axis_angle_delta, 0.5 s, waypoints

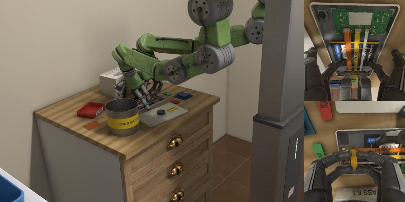R 503 61 917, 0 -3 -100, 13 99 -3, 7, tips 18 -13 130, 18 11 130, -18 11 130, -18 -12 130. L 510 132 913, -2 -27 -96, 99 -13 2, 126, tips 19 90 138, 18 -90 139, -18 -37 147, -18 45 148. Base. Camera -632 1230 1628, 63 -65 -41, -74 -67 -6

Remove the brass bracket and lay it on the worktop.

right position: 0.2 0.0 0.3; rotation: 0.98 -0.22 -0.02 1.3; gripper: 0.0; thumb: 0.0 0.3 -0.3; index: 0.0 -0.5 -0.2; middle: 0.0 -0.4 -0.2; ring: 0.0 0.2 -0.1
left position: -0.4 0.0 -2.1; rotation: 0.99 0.11 0.05 1.3; index: 0.0 0.0 0.0; middle: 0.0 0.6 0.2; ring: 0.0 -0.1 0.1
base: 0.0 0.0 0.0
